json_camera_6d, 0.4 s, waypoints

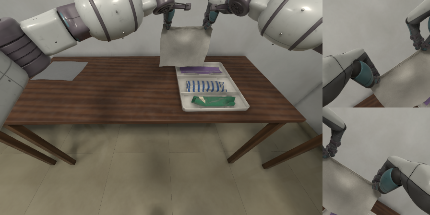R 239 -437 649, -7 20 98, -9 -98 19, 0, tips 21 49 154, 30 63 155, 6 60 154. L 37 -435 645, 5 21 98, -9 98 -20, 0, tips 21 -46 153, 26 -61 154, 6 -58 153. Base. Head 0 49. Camera 1322, 0 -66 -75
{"right": {"position": [0.239, -0.437, 0.649], "rotation": [-0.993, 0.079, -0.085, -0.094, -0.976, 0.195], "gripper": 0.000, "thumb": [0.021, 0.049, 0.154], "index": [0.030, 0.063, 0.155], "middle": [0.006, 0.060, 0.154]}, "left": {"position": [0.037, -0.435, 0.645], "rotation": [0.995, 0.077, -0.068, -0.090, 0.975, -0.201], "gripper": 0.000, "thumb": [0.021, -0.046, 0.153], "index": [0.026, -0.061, 0.154], "middle": [0.006, -0.058, 0.153]}, "base": [0.000, 0.000, 0.000], "head": [0.003, 0.849]}

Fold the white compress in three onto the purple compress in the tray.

{"right": {"position": [0.282, -0.461, 0.670], "rotation": [-0.994, 0.078, -0.083, -0.093, -0.977, 0.191], "gripper": 0.000, "thumb": [0.023, 0.062, 0.149], "index": [0.029, 0.053, 0.151], "middle": [0.006, 0.056, 0.152]}, "left": {"position": [0.080, -0.458, 0.665], "rotation": [0.995, 0.078, -0.068, -0.090, 0.977, -0.196], "gripper": 0.000, "thumb": [0.024, -0.069, 0.145], "index": [0.029, -0.044, 0.147], "middle": [0.006, -0.053, 0.151]}, "base": [0.000, 0.000, 0.000], "head": [0.004, 0.848]}
